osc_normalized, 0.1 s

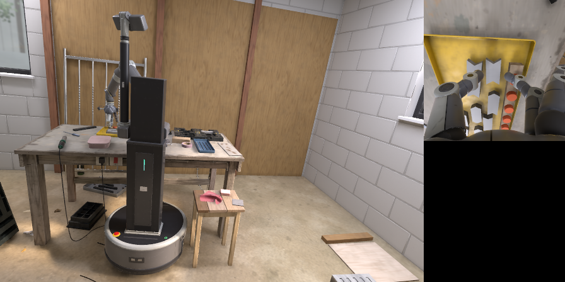R 491 455 65, 0 0 -100, 99 15 0, 43, tips 0 -35 176, 30 123 159, 0 32 178, -30 124 157. Base. Camera -1557 -324 600, 96 -6 -28, -3 -99 11

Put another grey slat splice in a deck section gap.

[0.005, -0.015, -0.013, 0.000, 0.000, 0.007, 0.45, 0.000, 0.012, 0.003, 0.000, 0.000, 0.000, 0.000, -0.015, 0.000, 0.000, 0.000, 0.000, 0.000, 0.000, 0.000]
